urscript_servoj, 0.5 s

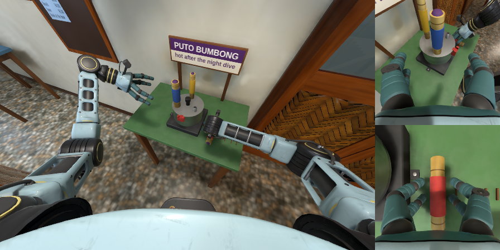R joints 50 29 -79 98 -156 83 -1, 517 -114 35, 48 -16 -86, -32 -95 0, 45, tips 19 -30 131, 19 30 131, -19 30 131, -19 -31 131. L joints 41 22 2 76 76 -102 26, 573 205 252, 17 -82 -55, -98 -20 0, 112, tips 18 66 131, 19 -66 131, -19 -66 131, -19 66 131. Torso joints 689. Camera 126 5 629, 57 3 -82, 6 -100 0
servoj([0.8760, 0.5131, -1.3829, 1.7048, -2.7204, 1.4499, -0.0227]) # right
rq_move(153) # right
set_thumb([0.019, -0.030, 0.131]) # right
set_index([0.019, 0.030, 0.131]) # right
set_middle([-0.019, 0.030, 0.131]) # right
set_ring([-0.019, -0.031, 0.131]) # right
servoj([0.7131, 0.3860, 0.0288, 1.3316, 1.3258, -1.7838, 0.4487]) # left
rq_move(0) # left
set_thumb([0.018, 0.066, 0.131]) # left
set_index([0.019, -0.066, 0.131]) # left
set_middle([-0.019, -0.066, 0.131]) # left
set_ring([-0.019, 0.066, 0.131]) # left
set_torso([0.689])

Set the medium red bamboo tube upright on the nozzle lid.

servoj([0.8719, 0.5128, -1.3858, 1.6958, -2.7260, 1.4368, -0.0227]) # right
rq_move(173) # right
set_thumb([0.019, -0.025, 0.131]) # right
set_index([0.019, 0.025, 0.131]) # right
set_middle([-0.019, 0.025, 0.131]) # right
set_ring([-0.019, -0.026, 0.131]) # right
